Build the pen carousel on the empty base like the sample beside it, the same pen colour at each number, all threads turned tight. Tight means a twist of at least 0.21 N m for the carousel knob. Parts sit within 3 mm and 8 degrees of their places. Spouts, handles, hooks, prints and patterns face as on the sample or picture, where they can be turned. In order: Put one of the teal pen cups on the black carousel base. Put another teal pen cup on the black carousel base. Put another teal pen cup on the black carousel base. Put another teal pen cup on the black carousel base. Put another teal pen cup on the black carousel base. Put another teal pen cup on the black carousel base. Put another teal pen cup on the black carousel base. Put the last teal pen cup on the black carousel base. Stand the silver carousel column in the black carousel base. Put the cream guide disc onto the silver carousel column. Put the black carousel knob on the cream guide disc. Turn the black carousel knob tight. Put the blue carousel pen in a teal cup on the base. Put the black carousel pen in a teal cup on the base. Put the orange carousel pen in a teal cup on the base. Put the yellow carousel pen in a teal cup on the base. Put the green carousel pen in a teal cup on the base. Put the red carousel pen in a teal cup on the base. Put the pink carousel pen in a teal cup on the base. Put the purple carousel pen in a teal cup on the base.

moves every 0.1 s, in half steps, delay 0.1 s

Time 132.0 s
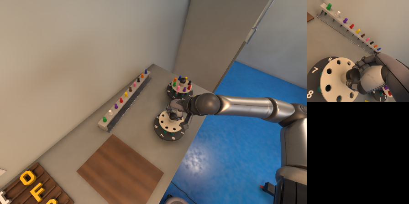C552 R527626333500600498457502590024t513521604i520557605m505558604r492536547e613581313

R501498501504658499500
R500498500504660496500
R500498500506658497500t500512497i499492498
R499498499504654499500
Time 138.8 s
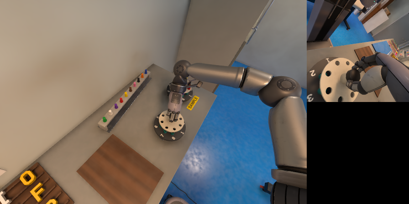C552 R527626334501600501458501409024t512521604i520557605m505558605r492534552e595567318

R500500497499656501500t502512497i498490498m500492498r500500498
R497500497500656503500m500491497r500500498
R494500497500656503500r500500498e595650458
R496500498501658504500t502510498r500500498
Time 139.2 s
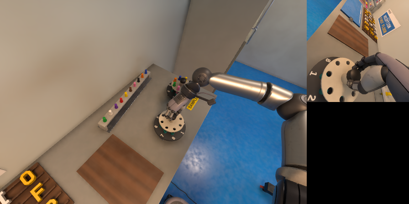C552 R527626333502600500405502468024t511522604i520557606m506559605r492534550e615584312

R497498500501658504500
R500498500503660503500
R501498501503660503500t503512497m499492498r500501499
R501498501503660500500
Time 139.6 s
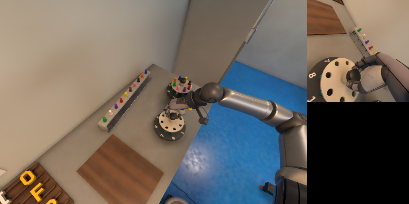C552 R527626333501600499413502549024t512521604i520556606m506558605r492534548e619594309

R501498501504658502500
R501498499503658500500
R503498500506658500500r499501499
R503498500504660499500
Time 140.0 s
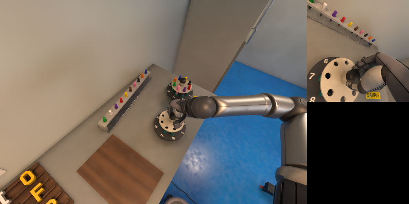C552 R527626334500600498477502597024t513521604i520556606m505558605r492535547e608575315

R503498497504658496500
R503498497504658496500
R502498496503654497500t499513497m500494498
R500498494503638497500e384456488
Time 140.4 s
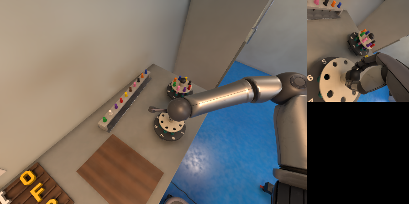C552 R527626334500600499556501583024t514520604i520555606m505557605r491536547e586559317

R500498494501616499500e407458480
R500498494501578499500
hold
hold
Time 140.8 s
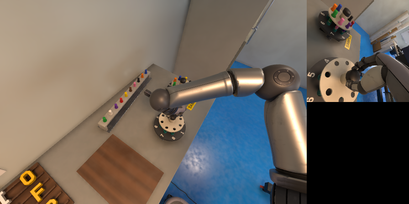C552 R527626334500600500590500544024t513520604i520555606m505557605r491536547e574554314

R500498494500506500500
hold
hold
R500498494500496500500t499510498i499494498m500496499e500492497
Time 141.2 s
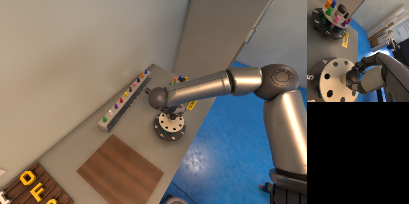C552 R527626334500600500591500541024t513520604i520556606m505557605r491536547e573554314

R500498494500490500500t500503499i500498499m500499499e502484493
R500498494500470500500t500499500i500501500m500501500e509476489
R500498494500444500500t500498500i500502500m500502500
R500498497499410501500t499497500i499503500m500503500
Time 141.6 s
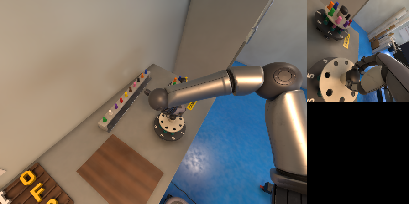C552 R527626334501600500586499551027t513518604i520558606m505559605r491536547e574551313

R501498499499384501500t500496500i500503500m500504500
R501498499499366501500t500495500i500507500m500504500r500499504e610518506
R500498497500358500500t500498500i500505500r501498505
R499498496501354501500r501498506e647572507
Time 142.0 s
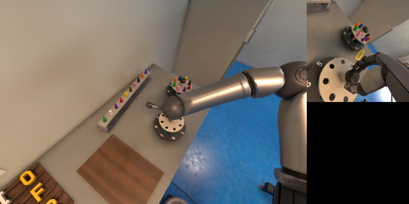C552 R527626334500600499538501593037t513514604i520564606m505563605r491535550e588552313

R499498496501356501500m500501500r500499505
R497498494501374501500
R496500493503394500500i500499499r500500502
R493500493503412500500
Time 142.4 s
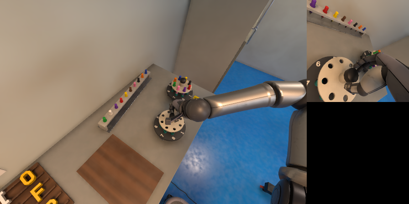C552 R528626334500600499470501595037t513514604i520564606m505564605r491534555e610567313

R492502494503418500500e557702485
R496502496500404500500e545662472
R501502499501384499500e538598467
R504500502501368499500
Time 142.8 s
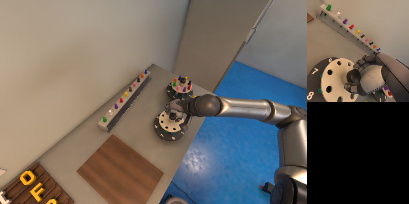C552 R526627333500600499428501570037t513514604i520564605m505564605r492534555e618594310

R506498503501358501500e517498489
R500496503503354503500
R499496501501354504500
R496494501501354504500
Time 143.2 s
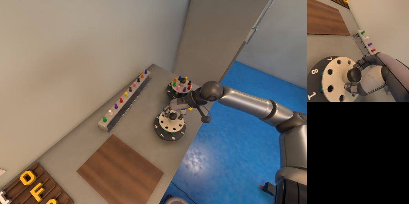C552 R527627333502600500400502492037t513514604i520564605m505564605r492534555e619591310

R497496500500354503500
R497494500498354504500
R496494498498352504500
R494494497498352504500
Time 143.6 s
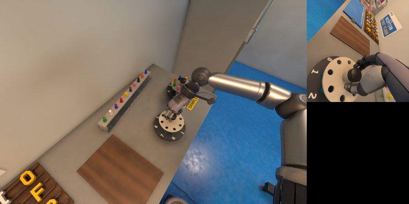C552 R528627334502600501427502432037t513514604i520564605m505564605r492534555e606574316

R493496496498352504500
R493496496497352503500
R495498494496356501500
R496498496497370500500
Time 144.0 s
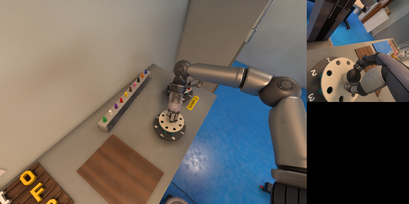C552 R527626334500600501505501400037t513514604i520564605m505564605r492534555e585566319

R499498496497392500500
R500498497499426501500
hold
R500498497
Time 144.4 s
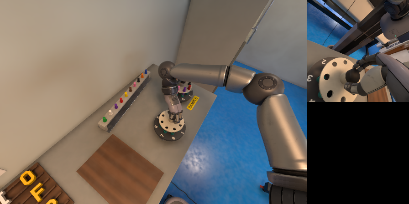C552 R527626334500600499543500410037t513514604i520564605m505564605r492534555e575564318

hold
hold
hold
R500498497501504499500t500505500i500496500m500495500
R500498497501506499500
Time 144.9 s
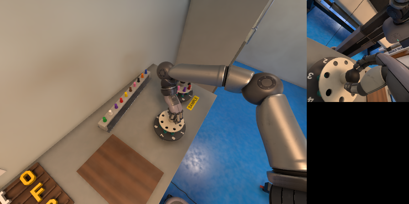C552 R527626333500600500545500410037t513515604i520564605m505564605r492534555e575564318

R501498499500508500500t500505500i500496500m500495500
R501498499500508500500t500504500i500496500m500495500
R501498499500510500500t500499500m500495500
R500498497500514500500i500499501m501500500
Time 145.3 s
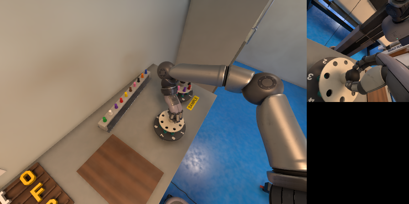C552 R527626334500600500541500409027t513518605i520559605m505558606r492534555e576564318

R499498499500532500500t501510498i499498499m500496498r500500499
R499500499500556500500t502520495i499493498m500492496r500500498
R499500499500590500500t502526492i499489497m499488495r500500497e566514503
R500498497501618501500m499487495
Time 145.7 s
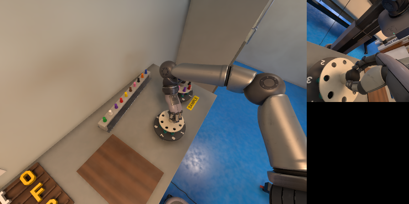C552 R527627334500600500518500402024t513521604i520558605m506558605r492534553e580565319

R500498497500636500500i498488497r500500498
R500498497500646500500i498489497m499487495r500500498
R500498497500650500500r500500498
R501498499500652500500
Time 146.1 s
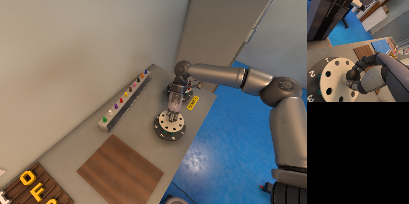C552 R527627334501600501456501410023t512522604i520557605m505558605r492534551e598569317

R497500497499650501500m500486495r500500498
R497500497500650503500e607640460
R496498498500650503500
R497498500501652501500r500501499
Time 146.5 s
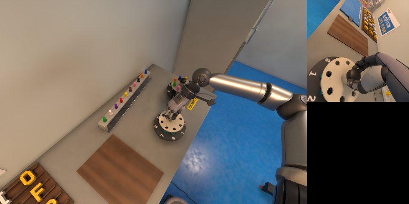C552 R527627333501600500405501468023t512522604i520557605m504558605r492534549e616587312

R497498500501654501500
R500498500503654500500
R500498500503654503500r500501499
R500498500504654502500
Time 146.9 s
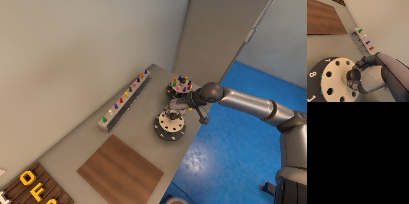C552 R527627333501600499411502546023t511522604i520557605m504558605r492535548e619592309

R500498500504654502500
R501498501503652500500
R503498500504652499500e372350536
R503498500503650497500
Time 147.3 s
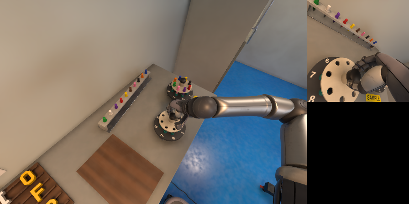C552 R526627333500600498471502596023t511522604i520557605m505558605r492535547e607574315

R503498500503636497500
R503498497503616497500
R501496499504578499500t508523492r500501499
hold
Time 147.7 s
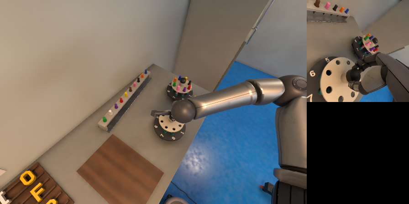C552 R527627334500600499539501592021t507523604i520556605m505557605r492535547e589561317

Rt511522492
hold
Rt512523492
hold
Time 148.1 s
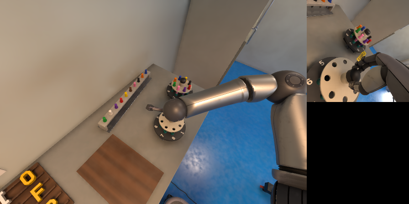C552 R527627334500600500550500587021t506522603i520556605m505557605r492536547e587560317

R500496497500504500500t513523492i498489496
R500496497500522500500
R500496497500544500500
R500496497500558500500t514524492i497489497
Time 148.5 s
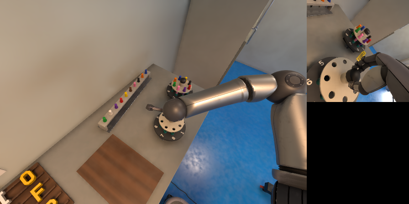C552 R527627334500600500554500584021t507522604i521556605m505556605r492536547e585560317

R500496497500560500500
R500496497500544500500
hold
Rt515524491
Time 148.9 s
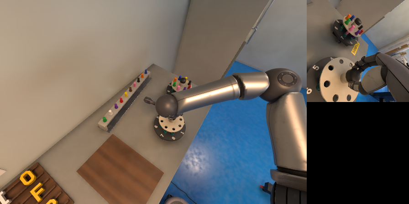C552 R527627334500600500575500567021t507522604i520556605m505556605r492536547e580558316

hold
hold
Rt517524491i497488496
hold
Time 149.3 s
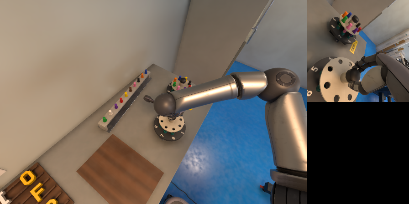C552 R527627333500600500576500565022t508522604i520556605m505556605r492536547e580558316

hold
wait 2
R500496500500500500500t509513497i498494498m500494498
R500496500500498500500t501500500i500499500m500499500
R499494499500496500500t500498500i500501500m500501500
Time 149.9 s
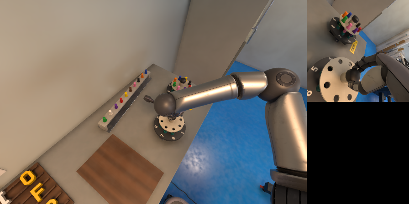C552 R527627333500600500576500565023t508521604i520557605m505557605r492536547e580558316

R499492499t501498500i500503500m500503500
R500482497t502497500i500504500m500504500e502484493
R500470497500496500500t503494500i500506500m500506500r500499502e502472487
R500452497500486500500t504495500i500505500r500499504
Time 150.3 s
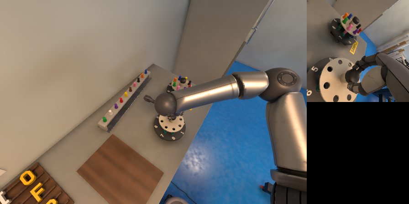C552 R527625334500600500575500567030t508517604i520560605m505560605r492536547e580557316

R500440497500476500500t503497500i500503500r500499505e523462481
R500444497500470500500t502500500r500499505e526464481
R500458497500470500500r500499504
R500470497500470500500r500499503
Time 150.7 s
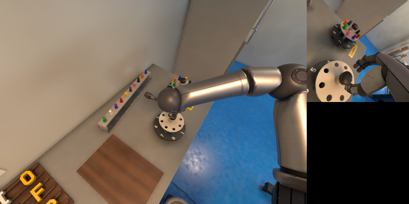C552 R527617334500600500566500575038t512514604i520564605m505564605r492535552e584551313

R500478497499472499500r500499502
R499484499500480500500
Rr500500501
hold
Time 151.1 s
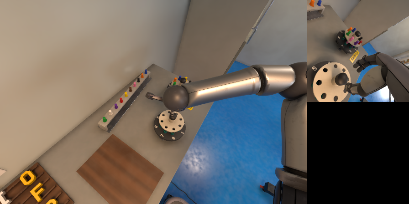C552 R527614334500600500556500583037t512514604i520564605m505564605r492533555e587550312

hold
hold
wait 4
B500497500
B502489500
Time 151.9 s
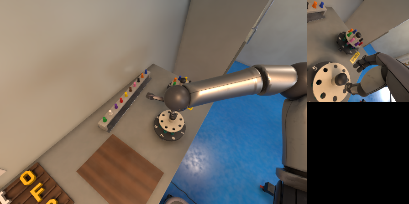C552 R527614334500600500555500584037t512514604i520564605m505564605r492534555e587550312

R500500500 B504477500
B506465500
B508454501
B510445501
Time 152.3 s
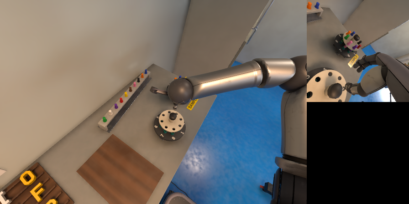C552 R533614348500600500555500584037t512514604i520564605m505564605r492534555e593550324

B511438501
B512434501
B512432501
B512433501
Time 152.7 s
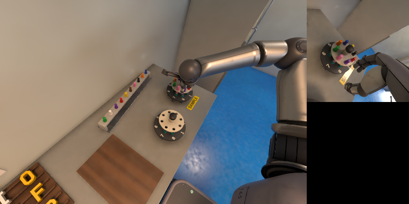C552 R543614370500600500555500584037t512514604i520564605m505564605r492534555e604550349

B511436501
B510441501
B509448500
B508457500
